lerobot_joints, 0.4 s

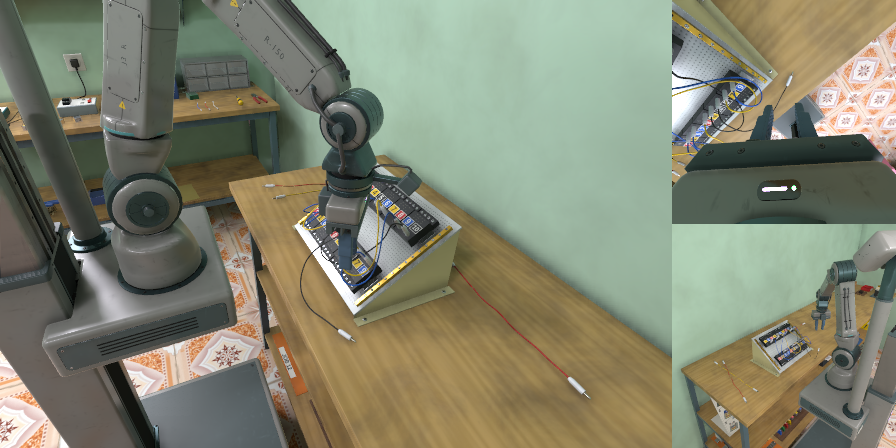R joints -7 10 -49 125 9 48 -10, 351 -231 179, 0 -2 -100, -60 -80 1, 31. Torso joints 484. Base. Camera 124 -675 564, 35 76 -55, 91 -41 1
{"j1.pos": -6.7, "j2.pos": 9.9, "j3.pos": -48.6, "j4.pos": 125.0, "j5.pos": 9.1, "j6.pos": 48.1, "j7.pos": -10.2, "grip.pos": 28, "t1.pos": 484.3, "forward.pos": 0.0, "left.pos": 0.0, "turn_left.pos": 0.0}

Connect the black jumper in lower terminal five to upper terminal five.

{"j1.pos": -16.1, "j2.pos": 16.1, "j3.pos": -57.2, "j4.pos": 135.1, "j5.pos": 14.3, "j6.pos": 25.8, "j7.pos": 19.6, "grip.pos": 28, "t1.pos": 484.0, "forward.pos": 0.0, "left.pos": 0.0, "turn_left.pos": 0.0}
